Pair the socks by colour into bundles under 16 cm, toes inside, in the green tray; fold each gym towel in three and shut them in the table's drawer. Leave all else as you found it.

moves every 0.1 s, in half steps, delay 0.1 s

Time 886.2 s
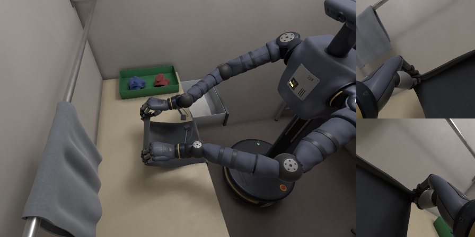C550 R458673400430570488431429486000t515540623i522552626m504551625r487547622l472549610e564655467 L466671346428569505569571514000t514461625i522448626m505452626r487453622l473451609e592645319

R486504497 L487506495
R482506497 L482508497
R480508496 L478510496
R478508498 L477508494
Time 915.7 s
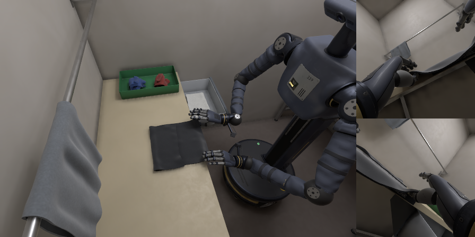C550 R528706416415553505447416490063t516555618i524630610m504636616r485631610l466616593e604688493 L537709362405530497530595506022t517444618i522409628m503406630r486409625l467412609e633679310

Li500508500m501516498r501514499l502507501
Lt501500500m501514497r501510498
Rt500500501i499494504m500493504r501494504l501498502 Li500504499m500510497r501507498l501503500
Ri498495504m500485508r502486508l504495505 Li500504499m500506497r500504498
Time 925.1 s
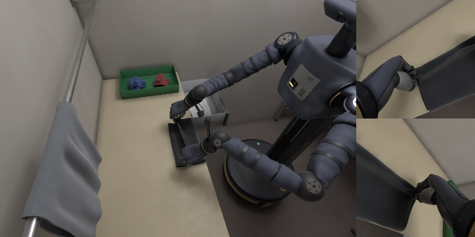C550 R500694411499599516402502481000t517546625i523557627m504553626r487547622l472549609e573668468 L512694355498598517598498519000t515465625i522451625m505454624r488453621l473451609e604649305

R484524497501500494500 L484522497501500494500
R490516498 L490516498
R494508499 L494510499
R498504502500500500500
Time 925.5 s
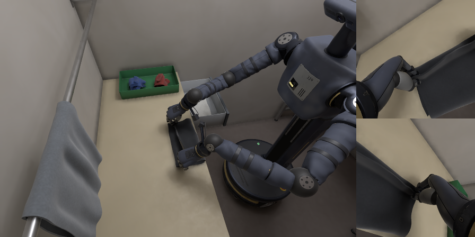C550 R496699410503599517402506481000t517546625i523557627m504553626r487547622l472549609e572667465 L509699354503598518598494519000t515465625i522451625m505454624r488453621l473451609e602650308

hold
L500500500500500498500
R500500500
hold
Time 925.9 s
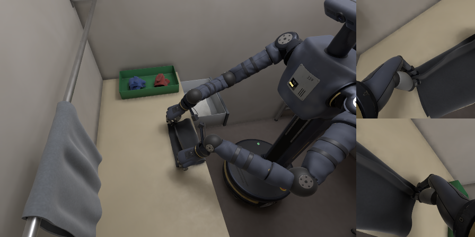C550 R496699410503599516402507481000t517546625i523557627m504553626r487547622l472549609e572667465 L509699354503598518598493519000t515465625i522451625m505454624r488453621l473451609e601650309

hold
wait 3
R502500500
R506500501 L500500498
R509500504
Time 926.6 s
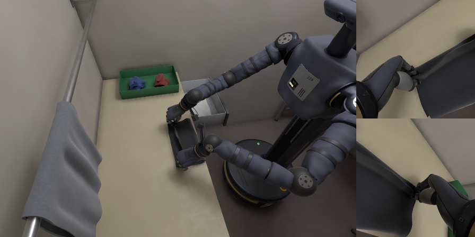C550 R496699410503599516402506481000t517546625i523557627m504553626r487547622l472549609e572667465 L509699354503598518598493519000t515465625i522451625m505454624r488453621l473451609e601650309

R513500505
R512502502
R508502501 L500500498
hold
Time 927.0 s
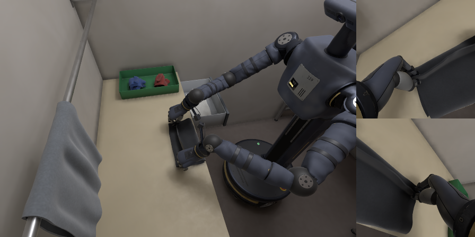C550 R499699411503599516402506481000t517546625i523557627m504553626r487547622l472549609e573668466 L509699354503598518598493519000t515465625i522451625m505454624r488453621l473451609e601650309

hold
hold
R500498500t503535481i497476489m500489494r500501500l500501500 L500498500t504465483i497519490m500506496r499499501l499499500
R500496500t500517492i498489495m500498497r500508501l499506500 L500496500t502479492i498507496m499497499r499492501l498492501
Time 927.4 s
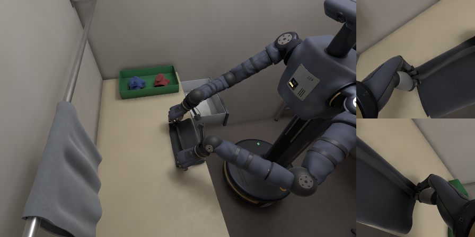C550 R499699411503599516402506481000t517546625i523557627m504553626r487547622l472549609e573669467 L509699354503598518598493519000t515465625i522451625m505454624r488453621l473451609e601650309

R500492500t499492499i499504499m500508499r500513501l499517501 L500492500t501499498i499490500m499489500r499484501l500488501
R500490502t499485500i500508499m501512500r500514500l500517501 L500490500t500508500i500485501m499484501r500487500l500484500
R500492502t499480499i499508498m501512500r501508499l501509500 L500492500t501511501i500485500m500484502r501492499l501490500
R502496500t499484500i499506498m501510501r500507499l501505499 L500494500t500509501i500491499r501494499l501494499
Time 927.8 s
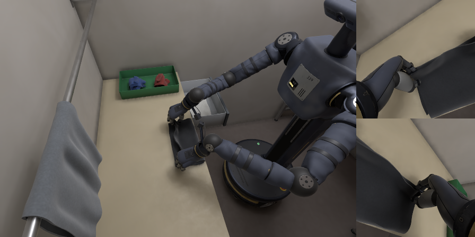C550 R499698411503599517402506481011t516537624i521564626m504562625r487561622l471565610e573668467 L509698354503598518598493519013t515467624i521438626m504440624r487438622l472437610e601649308

Rt500494500r500505500 Lt500503500i500498499m500496500r500496500l501497499
R500500500m500503500 Li500501500
Ri500499501m500498500 Lm500501500
Rt500501500i500498501
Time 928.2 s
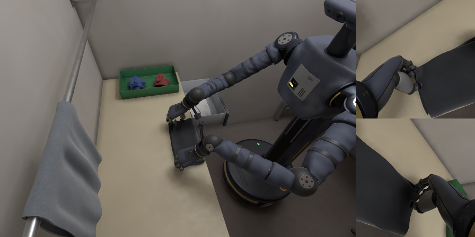C550 R499698411503599517402507481027t515527624i521568625m504569625r487566622l472568609e573668467 L509697354504598518598493519024t515472624i521434625m504434625r487434622l473432609e601649308

R498498500m500497500 L496500499
R492498499 L492500499
R484500497 L484498499
R478498496 L478498496
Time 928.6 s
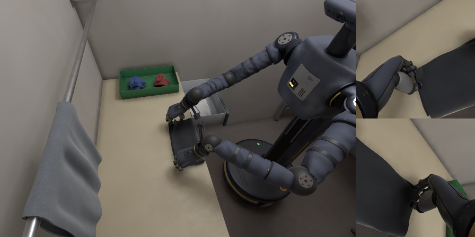C550 R498697411503599517402507481024t515527624i521566625m504566625r487566622l472568609e572667466 L507698353504598518598493519023t515472624i521434625m504435625r487434622l473432609e601649309

R473496493 L472496495
R471494492 L471494494
R471488494 L472488495
R474480495 L474480495
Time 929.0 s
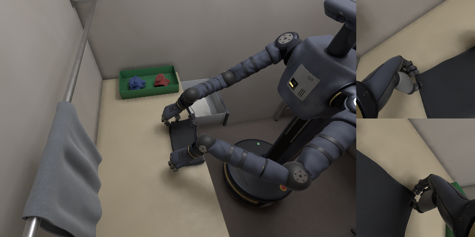C550 R491696410504599517402507481023t515527624i521566625m504566625r487566622l472568609e570664463 L501696352504598519598493519023t515472624i521434625m504435625r487434622l473432609e597648313

R484474497497500504500 L482474497497500506500
R492470499497500507500 L492472500496500509500
R500468502493500513500 L504468503495498513500
R508466501489500516500e508514532 L511468506495498515500e515492476
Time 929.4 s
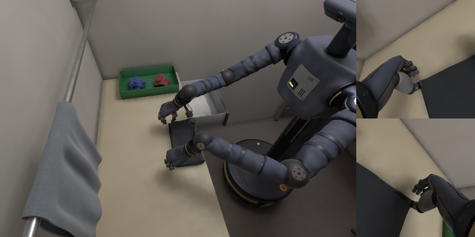C550 R488691409500599515402503481023t515527624i521566625m504566625r487566622l472568609e568661461 L498691352499599517598498519023t515472624i521434625m504435625r487434622l473432609e595646314

R516472503489500516500 L517472507493500515500
R518474503492500513500 L519472508493500515500
R518478503492500511500 L521480508496500511500
R518484501494500509500 L519484508499500508500
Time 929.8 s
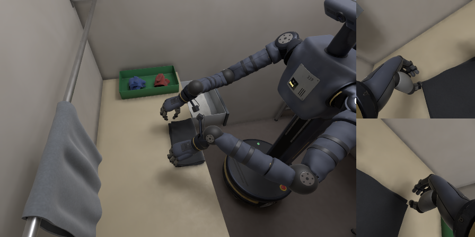C550 R491684409488599507402490481023t515527624i521566625m504566625r487566622l472568609e570664467 L501684353487598512597510520023t515472624i521434625m504435625r487434622l473432609e599645309

R514490501 L513490505499500506500
R506494501498500502500 L509494504
hold
R500500500
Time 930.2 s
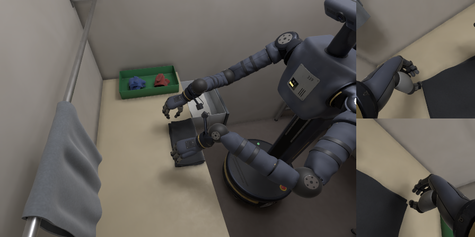C550 R493682409485599504403486481023t515527624i521566625m504566625r487566622l472568609e572667470 L504682354484598511597514520023t515472624i521434625m504435625r487434622l473432609e601645306

hold
hold
R506498501500500502500t500496500i500505500m500505500r500505500l501505500 L506498501500500502500t500504500i500496500m500495500r500495500l500495500
R514498503499500504500t500487500i500513500m500513500r500511500l501513500 L511498504499500504500t500513500i500487500m500487500r500489500l500489500
R524500502499500506500t500480500i500520500m500519500r500518500l499520500 L521498508497500507500t500520500i500480500m500481500r500482500l500480500
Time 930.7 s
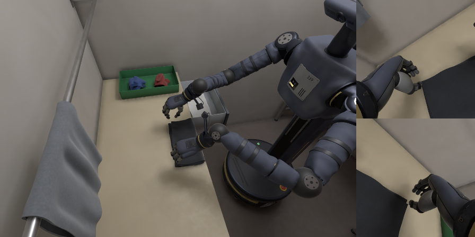C550 R493682409484599504403485481025t515527624i521567626m504567625r487568622l472570609e572667471 L504682354483598511597514520025t515473624i521433625m504433625r487433622l473431609e602645306

R532498504498498510500t500476500i500524500m500523500r500523500l500519498 L530498512496500509500t500524500i500476500m500477500r500477500l500481499
R540496505495498513500m500517500l501511497 L540498516496500511500m500483500l500487498
R546498507495500513500r500510499l501507497 L544498516495500513500r500490499
R548500507495500515500 L546498517497500516500l500495498
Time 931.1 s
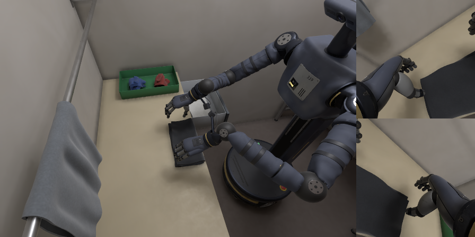C550 R500682410477597502404478481077t515501624i521594626m504593626r487592622l473592608e576672475 L510682356476597508596522519076t515498625i521407626m504408626r487408622l473408608e606648303

R548500505495500515500t500499500l499505498 L546500517497500518500t500501500r500498500e528514483
R548500505495500517500 L546500517495500517500
R546500507494498519500e536522535 L546500515495500517500
R547502509492498521500e540522538 L546502515494498521500
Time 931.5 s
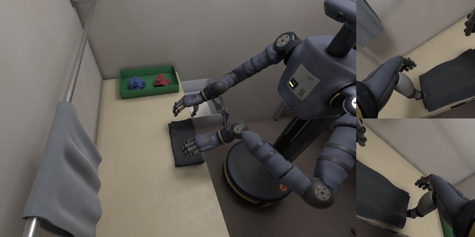C550 R510681411465594498408465482082t515498624i521595626m504596625r487596621l473595607e584678482 L520681360464593505592535518082t515502624i521405625m504405625r487404622l472403606e612652300

R547504509492500523500e546524535 L546504515494498523500
R543512508493500525500 L541512512493500525500
R535518507495500526500 L535520507493500525500
R529532506496500524500 L529532506496500524500
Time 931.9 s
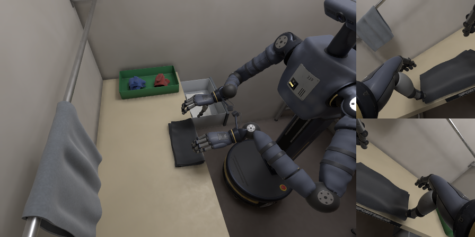C550 R520682413449585492416448484082t515498624i521595626m504596625r487596621l473595607e595684490 L529682363447585500584552517082t515502624i521405625m504405625r487404622l472403606e619658298

R524540504496500520500 L524540504496500522500
R520546504497500518500 L520546504497500518500
R516546503497500518500 L515546505497500518500e523526508
R512546502497500518500 L512546502497500518500
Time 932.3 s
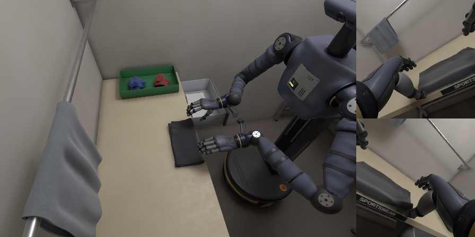C550 R525690414435576490426435486082t515498624i521595626m504596625r487596621l473595607e606688495 L534690364434575498574565515082t515502624i521405625m504405625r487404622l472403606e627665299

R508548501497500518500 L508546501497500518500
R500548498497498514500e522506500 L502546502497500514500
R493546497499498508500e507504497 L492544499498500510500
R484544499499500506500e502504490 L484544497
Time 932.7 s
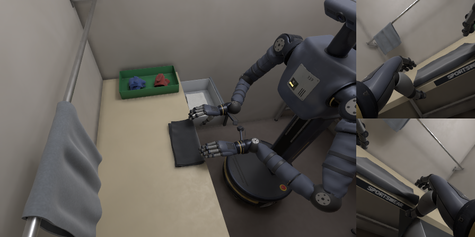C550 R526700414426567487435425487082t515498624i521595626m504596625r487596621l473595607e614691496 L536700364425566496565575513082t515502624i521405625m504405625r487404622l472403606e631671302

R480542498e499504486 L480542496499500504500
R482534497500500502500e494502487 L482536497
R484528497 L484530497
R488520498 L488520498
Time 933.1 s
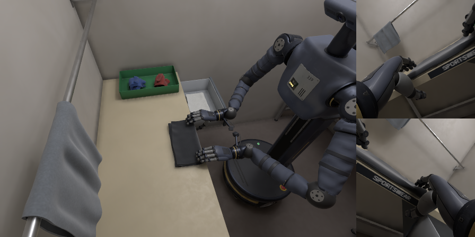C550 R522709413424564487437423487082t515498624i521595626m504596625r487596621l473595607e614691493 L532709363423564495563577513082t515502624i521405625m504405625r487404622l472403606e630674306

R492512499 L492512499
L498506498
R502502500 L504502499
R508502501 L508502501
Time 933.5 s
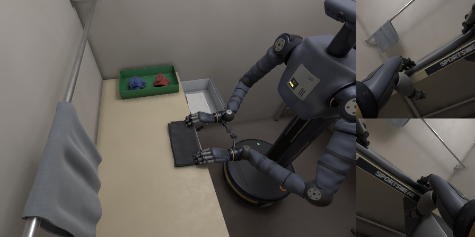C550 R520712413424564487437423487083t515498624i521596626m504596625r487596621l473595607e613692492 L530712363423563495562577513082t515502624i521405625m504404625r487404622l472403606e629675307

R514502503m499499500 L512502502
R518500503i501499500 L516500503
R518500503 L520500504m500502500
R518502503i500498500m500498500 L520502504
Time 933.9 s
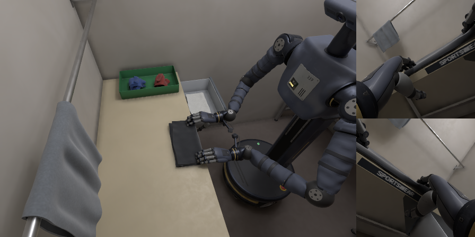C550 R523712413424564487437423487083t515498624i521596625m504596625r487596621l473595607e615692493 L532712363423564495563577513083t515502624i521404625m504403625r487404622l472403606e631675307

R518502503i500498500 L518502503r501501500
R518500503 L518502503m500502500
R520502504m500498500 L518502503m500503500r500501500
R519502506 L518500503i500502500e503496494
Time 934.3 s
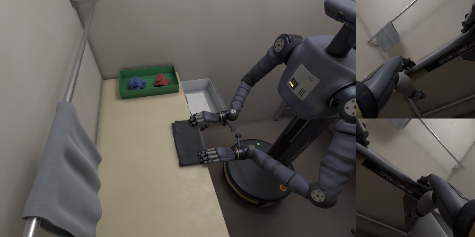C550 R527712414424564487437423487082t515498624i521595625m504596625r487596621l473595607e617692494 L537712364423564495563577513083t515502624i521404625m504403625r488404622l472403606e633676306

R517500505 L518502503
R516502503m500498500 L516502503m500503500
R514502503 L514502503
R508500501 L510502502
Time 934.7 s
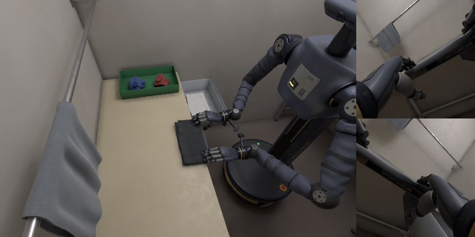C550 R531712415424564487437423487082t515498624i521596625m504596625r487596621l473595607e620692496 L541712365423563495562577513082t515502624i521405625m504404625r487404622l472403606e634675305

R504502501 L506502501m500503500
R502502500m500497500
hold
hold
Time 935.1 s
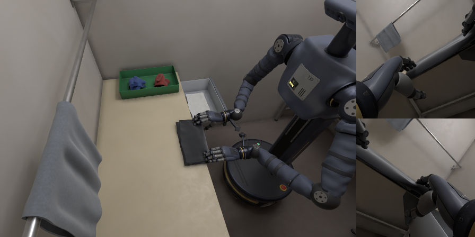C550 R532712415424564487437423487082t515498624i521595625m504595625r487596621l473595607e621692497 L542712365423563495563577513082t515502624i521405625m504404625r487404622l472403606e635676305

Li500501501
Rt500503500i500496500m500496500r500496500l500497501 Lt500497500i500504500m500505500r500503500
R498500500500500502500t500505500i500494500m500494500r500494500l500495502 L500500500500500500500t500495500i500505500m500506500r500505500l500502501
R498498500499500504500t500505500i500494500r500494500l500494502 L498498500500500502500t500495500r500505500
R496498499499500504500t500505500i500494500m500495500r500494500l499495501 L496498499499500504500t500495500i500506500m500505500r500505500l500503501
R496498499499500504500t500505500i500493500m500495500r500494500l500497500 L494498499499500506500t500495500i500506500m500505500r500505500l500504502
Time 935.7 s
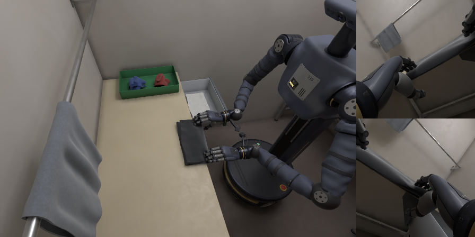C550 R532711415423562487439422488074t515503624i521591625m504591625r487591621l473589609e621692497 L542711365422563495562578512075t515497624i521408625m504408625r488408621l472405607e635676305

R494498499499500504500t500505500i500493500m500495500r500494500l499500499 L494498499499500506500t500495500i500506500m500505500r500505500l500502501
R494498499499500504500t500505500i500493500m500495500r500495500l499503498 L496498501499500504500t500496500i500506500m500505500r500505500l500509501
R494498499499500504500t500505500i500494500m500495500r500495500l499503498 L496498499499500504500t500496500i500506500m500505500r500505500l500507501
R494498499499500504500t500505500i500494500m500495500r500495500l499503498 L494498499499500504500t500496500i500506500m500505500r500505500l500506500
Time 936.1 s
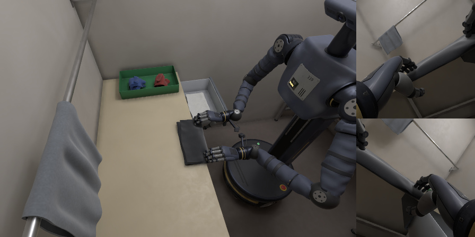C550 R531711415421560486441420488062t515509624i521585625m504586625r487584621l473582611e620692496 L541711365420560494559580512064t515492624i521414625m504412625r488413621l473411609e635676306

R496498499499500504500t500504500i500494500m500495500r500495500l499508498 L494498499499500504500t500496500i500506500m500505500r500505500l500505500
R496498499499500506500t500504500m500495500r500495500 L494498499499500506500t500496500i500505500m500505500r500505500l500506500
R494498499t500504500i500495500m500495500r500495500 L494498499499500506500t500496500i500505500m500505500r500505500l500506500
R494498499499500504500t500504500i500495500m500495500r500495500 L496498499499500504500t500496500i500505500m500505500r500505500l500505500
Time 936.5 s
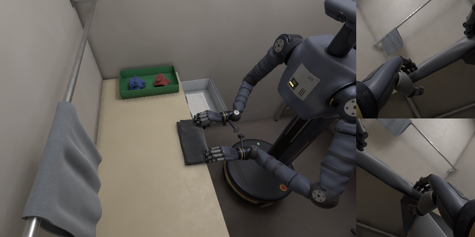C550 R530710415419556486445417489051t515514624i521580625m504581625r487578621l472588610e620692496 L540710365418556494555582511053t515487624i521419625m504418625r488419621l472420609e635676306

R494498499499500506500t500504500i500495500m500495500r500495500 L496498499499500504500t500496500i500505500m500505500r500505500l500505500
R496498499t500504500i500496500m500495500r500495500 L494498499499500504500t500496500i500505500m500504500r500505500l500505500
R496498499499500504500t500504500i500496500m500495500r500495500 L494498499499500504500t500496500i500505500m500505500r500505500l500505500
R494498499499500506500t500504500i500496500m500495500r500495500 L496498499499500504500t500496500i500505500m500504500r500505500l500505500
